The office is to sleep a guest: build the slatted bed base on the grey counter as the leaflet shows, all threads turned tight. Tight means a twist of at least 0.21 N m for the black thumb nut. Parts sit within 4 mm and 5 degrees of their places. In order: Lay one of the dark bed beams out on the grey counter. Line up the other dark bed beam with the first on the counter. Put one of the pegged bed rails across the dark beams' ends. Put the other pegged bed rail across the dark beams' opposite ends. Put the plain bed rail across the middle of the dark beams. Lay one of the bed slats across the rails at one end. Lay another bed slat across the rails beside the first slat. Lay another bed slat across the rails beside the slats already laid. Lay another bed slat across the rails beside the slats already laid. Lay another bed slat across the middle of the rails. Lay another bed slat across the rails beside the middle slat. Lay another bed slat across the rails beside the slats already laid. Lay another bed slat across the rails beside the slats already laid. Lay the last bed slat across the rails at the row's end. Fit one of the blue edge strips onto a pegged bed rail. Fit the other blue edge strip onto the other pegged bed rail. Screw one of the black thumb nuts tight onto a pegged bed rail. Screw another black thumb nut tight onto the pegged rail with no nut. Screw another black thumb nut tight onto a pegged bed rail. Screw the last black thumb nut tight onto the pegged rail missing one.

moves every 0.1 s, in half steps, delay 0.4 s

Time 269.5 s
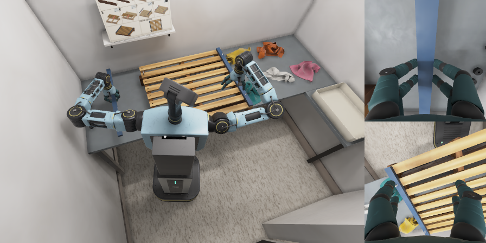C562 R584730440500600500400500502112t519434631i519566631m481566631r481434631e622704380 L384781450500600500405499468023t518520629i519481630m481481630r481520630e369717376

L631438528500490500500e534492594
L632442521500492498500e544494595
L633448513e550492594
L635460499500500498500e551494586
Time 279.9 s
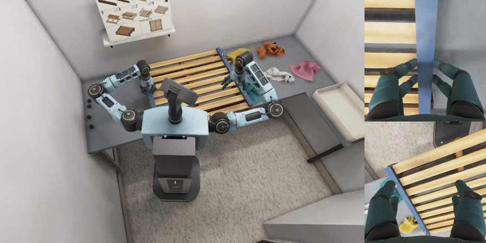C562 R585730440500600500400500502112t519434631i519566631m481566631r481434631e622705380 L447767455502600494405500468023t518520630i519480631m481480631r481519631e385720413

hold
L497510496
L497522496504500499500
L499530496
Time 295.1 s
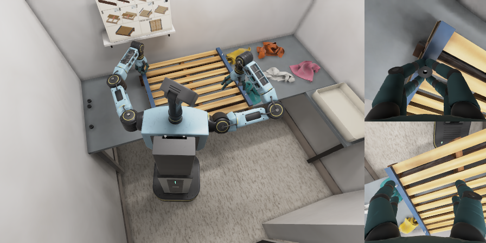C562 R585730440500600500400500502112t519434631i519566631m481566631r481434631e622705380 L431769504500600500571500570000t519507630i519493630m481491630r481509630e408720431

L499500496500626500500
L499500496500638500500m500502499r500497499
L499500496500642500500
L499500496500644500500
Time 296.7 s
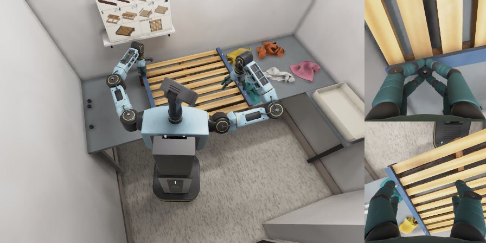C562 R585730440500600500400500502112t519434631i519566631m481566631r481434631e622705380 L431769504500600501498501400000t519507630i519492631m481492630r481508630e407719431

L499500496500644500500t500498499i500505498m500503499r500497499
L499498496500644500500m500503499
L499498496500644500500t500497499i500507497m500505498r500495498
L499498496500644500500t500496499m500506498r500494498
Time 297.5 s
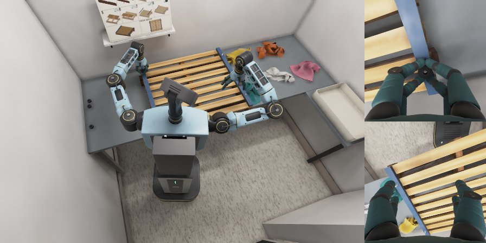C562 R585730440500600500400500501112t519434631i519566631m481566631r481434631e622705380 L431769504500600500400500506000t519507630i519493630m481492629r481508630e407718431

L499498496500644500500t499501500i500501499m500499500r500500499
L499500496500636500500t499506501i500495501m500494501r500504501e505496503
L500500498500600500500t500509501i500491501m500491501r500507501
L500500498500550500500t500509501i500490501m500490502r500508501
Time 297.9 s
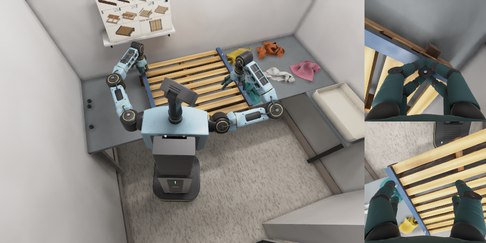C562 R585730440500600500400500502112t519434631i519566631m481566631r481434631e622705380 L431769504500600500435500576000t519507630i519493630m481493629r481509630e407718431

L500500498500478500500t500508500i500492500m500492501r500507501
L498500498502416500500t500504500i500496500m500497500r500503500
L498500498502376500500t500501500i500499500m500499500
L497500496500360500500t500499500
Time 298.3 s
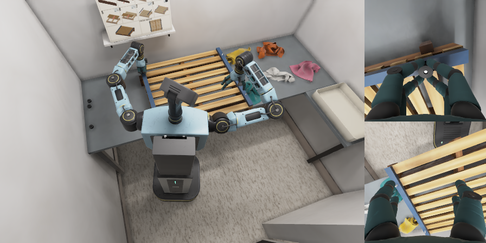C562 R585730440500600500400500502112t519434631i519566631m481566631r481434631e622705380 L431769504500600500503500600006t519511631i519490631m481489630r481512630e408717431

L499498496500356500500e505498503
L499498496500354500500t500499500
L500498498500354500500
L498500498500354500500
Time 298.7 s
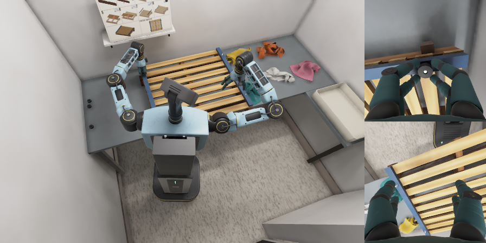C562 R585730440500600500400500502112t519434631i519566631m481566631r481434631e622705380 L431770504500600500475500597020t519519631i519482631m481482631r481518631e407718431

L498500498500354500500e504500501
L498500498500354500500
L499498496500354500500
L499498496500354500500
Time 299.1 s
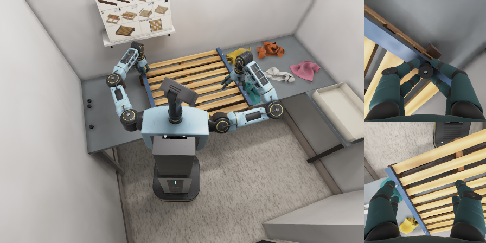C562 R585730440500600500400500502112t519434631i519566631m481566631r481434631e622704380 L431769504500600500413500549019t519517631i519483631m481482631r481517631e407718431

L499498496500354500500e505498503
L500498498500354500500
L498498498502354500500
L500500498502354500500
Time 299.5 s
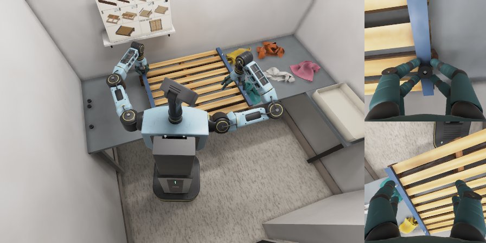C562 R585730440500600500400500501112t519434631i519566631m481566631r481434631e622705380 L431770504500600500402500480018t519517631i519483631m481482631r481517631e408718431

L497500496502354500500
L499500496500354500500e504502501
L497498496500354500500
L500498498500354500500
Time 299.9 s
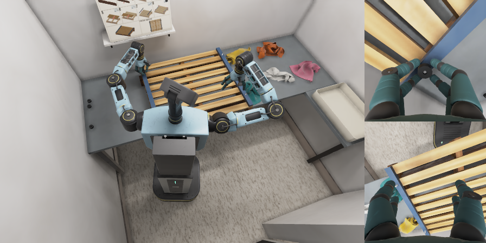C562 R585730440500600500400500502112t519434631i519566631m481566631r481434631e622705380 L431769504500600500456500410018t519517631i519483631m481482631r481517631e408718431

L500498498502354500500e502498502
L500500498502354500500
L497500496502354500500
L497498496500354500500
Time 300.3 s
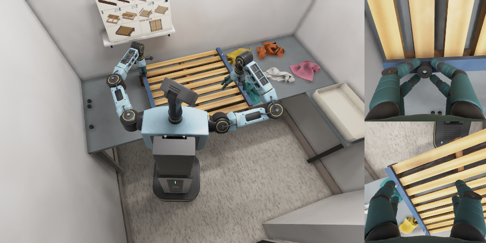C562 R585730440500600500400500502112t519434631i519566631m481566631r481434631e622705380 L431770504500600500536500407018t519517631i519483631m481482631r481517631e408719431

L498498498500352500500
L500500498500352500500t500495500i500505500m500505500r500496500e507502503
L500500498500354500500
L499500496500362500500t500495500i500505500m500505500r500496500
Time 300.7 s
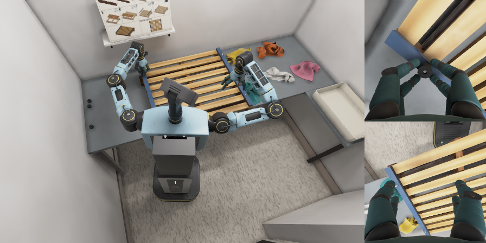C562 R585730440500600500400500502112t519434631i519566631m481566631r481434631e622705380 L431770504500600500592500462018t519517631i519483631m481482631r481517631e408719431

L499498496500400500500t500496500i500505500m500505500r500496500
L499498496500442500500t500499500r500496500
Lt500493497i500508497m500508497r500492497
Lt500487494i500517492m500517492r500483492
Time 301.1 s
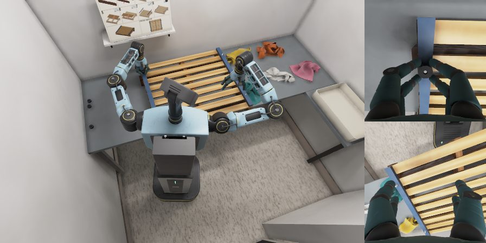C562 R585730440500600500400500502112t519434631i519566631m481566631r481434631e622705380 L431770504500600500591500542012t519514631i519486631m481485631r481515631e408719431

Lt500491496i500512494m500511494r500489495
Lm500509496
L500498498502526500500t499495498i500508496m500506497r500493497
L500498498502568500500t499496499i500507497r500494498e503492504
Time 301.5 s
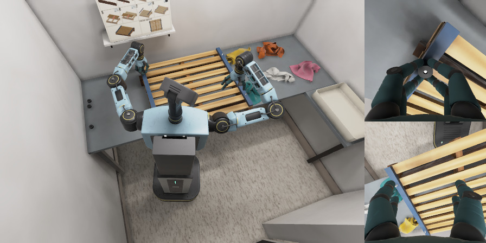C562 R585730440500600500400500502112t519434631i519566631m481566631r481434631e622705380 L431770504500600500565500576006t519512631i519490631m481490631r481511631e408720431

L499498496500610500500i500506497m500505498r500495498
L499496496500634500500
L499498496500642500500
L499498496500646500500
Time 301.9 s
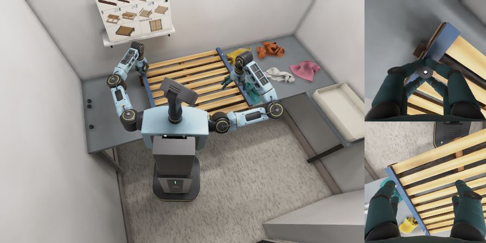C562 R585730440500600500400500502112t519434631i519566631m481566631r481434631e622705380 L431770504500600500565500576000t519507629i519493630m481494629r481507629e408720431

L499498496500646500500m500505498e505494503
L499498496500646500500t500498499i500506498m500504498r500496498
L499498496500646500500i500505498m500503499r500497499
L499498496500646500500
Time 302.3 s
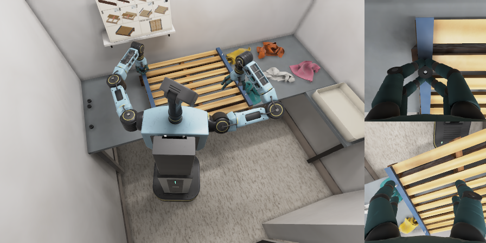C562 R585730440500600500400500501112t519434631i519566631m481566631r481434631e622705380 L431770504500600500598500520000t519506630i519492630m481494629r481507629e408719431

L499498496500648500500i500504498m500502499r500498499
L499498496500648500500t499499500
L499498496500646500500i500504499m500502499r500498499e502494502
L499498496500646500500
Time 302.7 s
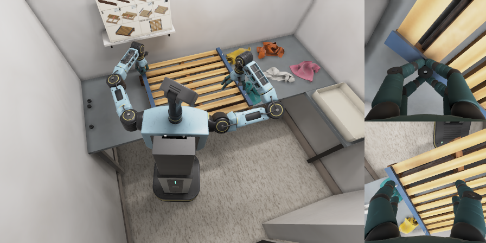C562 R585730440500600500400500502112t519434631i519566631m481566631r481434631e622705380 L431770504500600500582500442000t519506630i519492630m481494629r481507629e408719431

L499498496500646500500
L499498496500646500500r500498500
L499498496498646500500t499500500i500503499m500501500r500499500
L499498496498646500500t500501500i500502499r500500501
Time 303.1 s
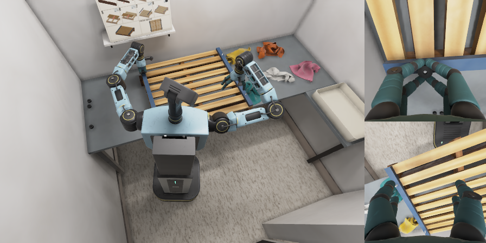C562 R585730440500600500400500502112t519434631i519566631m481566631r481434631e622705380 L431770504500600500514500401000t519507630i519491630m481493630r481508629e407719431

Re498496502 L499498496500648500500m500500501e507494503
L499498496500648500500t500501500r500501500
L499498496500646500500i500501500m500499500
L499498496500646500500r500501500
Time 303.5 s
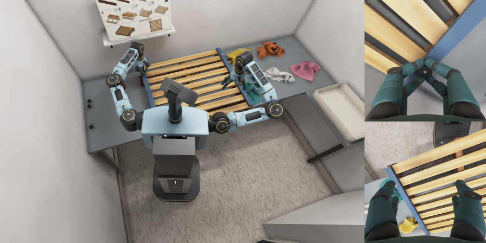C562 R585730440500600500400500502112t519434631i519566631m481566631r481434631e622705380 L431770504500600500437500422000t519507630i519491631m481493630r481508630e407718431

L499498496500646500500
L497498496500646500500i500502499m500499500r500499500e505496503
L497498496500646500500t499499500i500503499m500501500
L497498496500646500500r500498499
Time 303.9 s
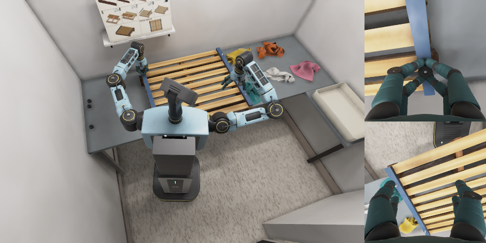C562 R585730440500600500400500502112t519434631i519566631m481566631r481434631e622705379 L431770505500600500400500493000t519508630i519491631m481493630r481509630e407718431

L499498496500648500500t499500500i500502499m500501500r500499500
L499498496500648500500t500504500i500498500m500496500r500503500
L497498496500622500500t500508501i500493501m500491501r500507501
L498500498502578500500t500508501i500492501m500490501r500508501
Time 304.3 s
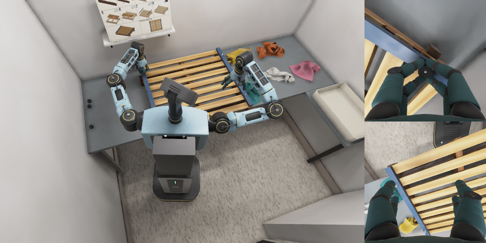C562 R585730440500600500400500502112t519434631i519566631m481566631r481434631e622704379 L431770505500600500426500568000t519508630i519491631m481493630r481509630e408718431

Re498496502 L496500499502514500500t500507500i500492500m500491501r500507500e504496501
L498502500500446500500t500504500i500496500r500504500
L498500498500394500500t500501500m500498500r500501500
L500500498500366500500
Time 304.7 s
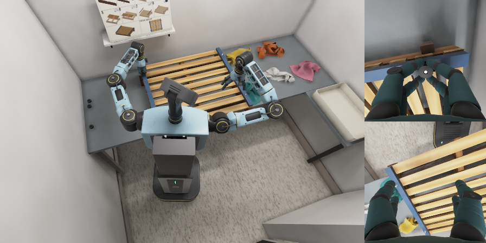C562 R585730440500600500400500502112t519434631i519566631m481566631r481434631e622704379 L431770504500600499497501600005t519511631i519490631m481491630r481511631e408718431

L499500496500356500500e502498502
L498498498500354500500
L498498498500354500500
L499500496500354500500
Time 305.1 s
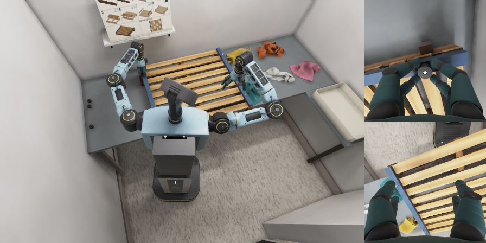C562 R585730440500600500400500501112t519434631i519566631m481566631r481434631e622704379 L431770505500600500485500599019t519518631i519483631m481482631r481517631e408718431

L499500496500354500500
L499498496500354500500e502500502
L498498498500354500500
L498498498500354500500
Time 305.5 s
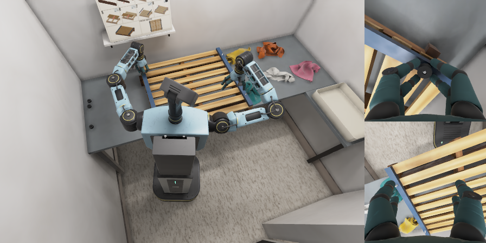C562 R585730440500600500400500502112t519434631i519566631m481566631r481434631e622704379 L431770505500600500425500566018t519517631i519483631m481482631r481517631e408718431

L500498498500354500500
L499500496500354500500e502502500
L499500496500354500500
L497500496502354500500
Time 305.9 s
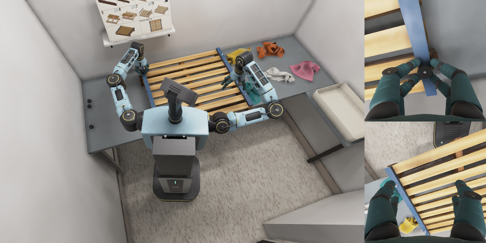C562 R585730440500600500400500502112t519434631i519566631m481566631r481434631e622704379 L431770505500600500402500480018t519517631i519483631m481482631r481517631e408718431

L498498498502354500500e503498504
L500498498500354500500
L500498498500354500500
L500500498500354500500
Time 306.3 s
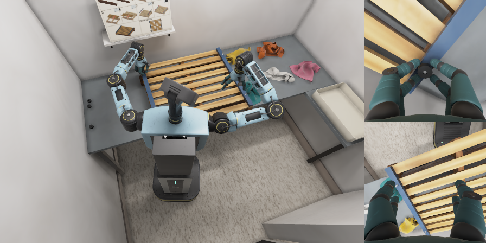C562 R585730440500600500400500502112t519434631i519566631m481566631r481434631e622704379 L431770505500600500447500415018t519517631i519483631m481482631r481517631e408718431

L497500496500354500500
L497500496500354500500e502498502
L497500496500354500500
L500498498500354500500
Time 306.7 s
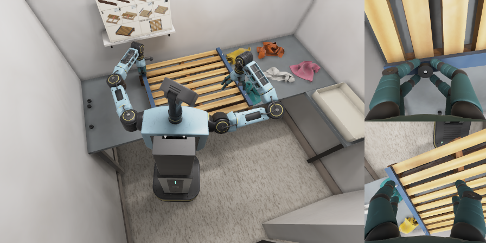C562 R585730440500600500400500502112t519434631i519566631m481566631r481434631e622704379 L431770505500600500526500403018t519517631i519483631m481482631r481517631e408718431

L500498498502354500500
L500498498500354500500
L499498496500352502500t500495500i500505500m500505500r500495500e505500503
L499500496500352500500
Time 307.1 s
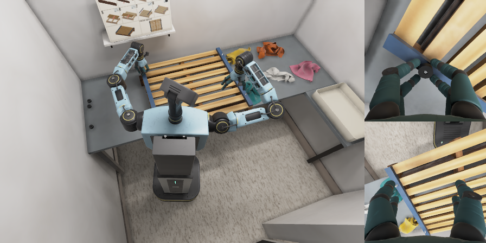C562 R585730440500600500400500502112t519434631i519566631m481566631r481434631e622704379 L431770505500600499588500452018t519517631i519483631m481482631r481517631e408719431

L499498496500378500500t500495500i500506500m500505500r500495500
L498500498500422500500t500496500i500505500m500505500r500496500
Lt500494498i500509497m500509497r500491497
Lt500488494i500517491m500518491r500482491
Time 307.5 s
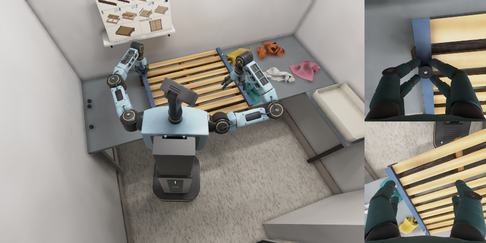C562 R585730440500600500400500502112t519434631i519566631m481566631r481434631e622704379 L431770505500600500595500532016t519516631i519484631m481483631r481516631e408719431

Lt500489495i500516492m500517492r500483492
Lt500494498i500510495m500511495r500489495
L497496496500508500500i500510496r500488495
L498496498500546500500
